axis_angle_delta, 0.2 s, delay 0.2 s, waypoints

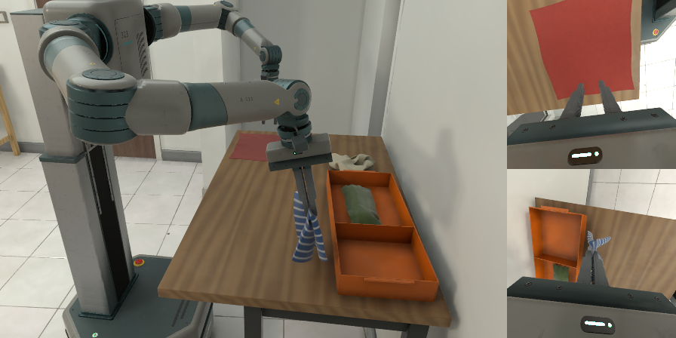R 658 -372 153, 22 1 -97, -97 -2 -22, 3. L 487 389 82, 0 -5 -100, -100 0 0, 36. Base. Camera 639 -1117 625, -13 88 -45, 99 14 -1

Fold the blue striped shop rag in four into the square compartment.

right position: 5.1 -0.3 -3.0; rotation: -0.11 0.68 0.73 0.6; gripper: 0.1
left position: 0.0 0.0 0.0
base: 0.0 0.0 0.0
